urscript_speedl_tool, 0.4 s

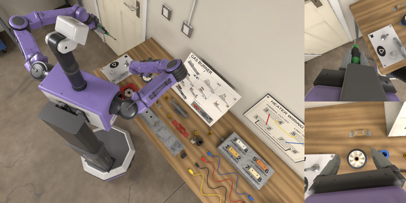R 44 1156 815, 39 82 42, 74 -1 -67, 94. L -285 1038 1078, 54 82 20, 12 16 -98, 25. Base. Camera 1250, 6 89 45, 100 -7 0

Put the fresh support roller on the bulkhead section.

speedl(in_tool([-0.020, -0.002, 0.025, 0.00, 0.00, 0.00]), a=5) # right
rq_move(1) # right
speedl(in_tool([0.000, 0.000, 0.000, 0.00, 0.00, 0.00]), a=5) # left
rq_move(231) # left
set_base([0.000, 0.000, 0.000])
